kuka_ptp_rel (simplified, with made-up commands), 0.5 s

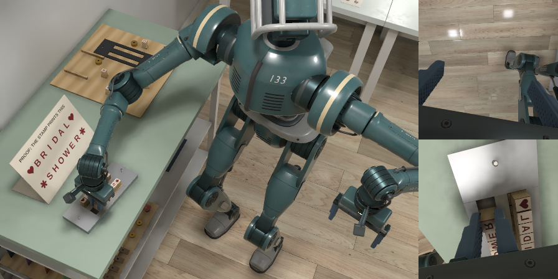R joints 58 27 -58 65 -124 92 22, 570 -234 42, 1 -5 -100, 12 -99 5, 17. L joints -40 84 67 120 100 -115 27, 296 433 302, 0 0 -100, 0 -100 0, 110. Torso joints 380. Base. Camera 1044 499 1456, -50 -35 -79, -63 78 5

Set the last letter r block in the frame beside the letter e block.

R: PTP_REL {A1 -0.74, A2 0.62, A3 0.86, A4 -0.25, A5 1.48, A6 -0.88, A7 -1.05}
R: GRIP(0.0)
